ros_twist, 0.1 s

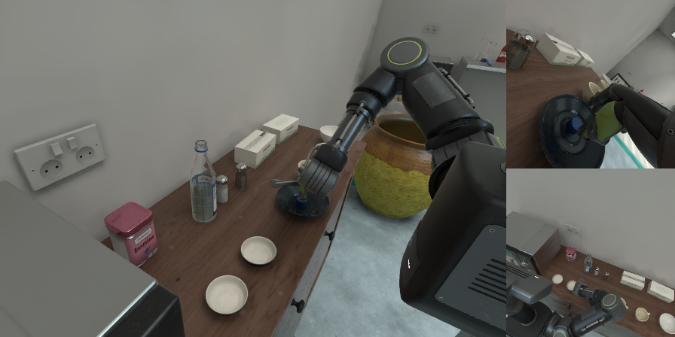R 369 -255 69, 9 -27 -96, 28 -92 28, 42, tips 16 21 113, 26 81 114, 6 79 115, -12 47 57, -26 44 53. Camera 211 369 527, 39 -75 -54, -86 -50 6

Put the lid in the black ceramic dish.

twist: {linear: {x: -0.014, y: 0.023, z: 0.178}, angular: {x: -0.59, y: -0.14, z: 0.01}}
gripper: {position: 0.072}
thumb: {thumb_x: -0.007, thumb_y: -0.050, thumb_z: 0.000}
index: {index_x: 0.000, index_y: 0.049, index_z: -0.021}
middle: {middle_x: 0.002, middle_y: 0.051, middle_z: -0.009}
ring: {ring_x: 0.001, ring_y: -0.015, ring_z: 0.017}
little: {little_x: 0.000, little_y: 0.000, little_z: 0.000}
